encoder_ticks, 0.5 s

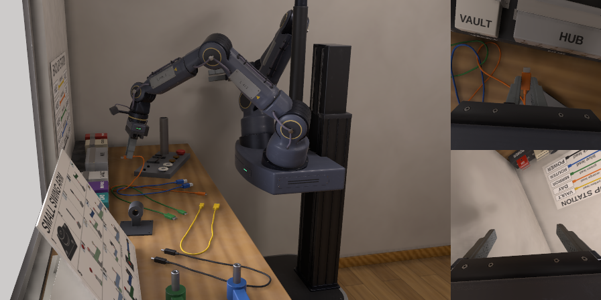R joints 63 -43 -36 146 66 71 74, 210 -376 320, 98 -16 -14, 20 92 34, 110. L joints -26 56 0 74 -34 51 52, 584 -11 91, 26 3 -97, 11 -99 0, 16. Torso joints 430. Base. Camera 645 1603 548, -24 -93 -27, -97 24 1
2762,1553,1642,3707,2804,2852,2890,110,1751,2682,2051,2888,1657,2632,2637,16,430,0,0,2048

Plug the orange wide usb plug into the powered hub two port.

2762,1554,1641,3707,2803,2852,2890,110,1783,2768,2077,2777,1656,2637,2538,9,430,0,0,2048
